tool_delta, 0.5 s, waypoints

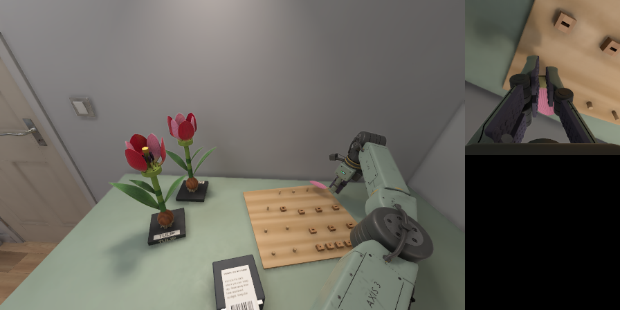R 438 514 563, -9 98 16, -84 1 -54, 7. Base. Head 14 31. Camera 591, 0 52 85, 100 0 0

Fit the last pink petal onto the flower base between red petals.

R488537504485498428498 E499500
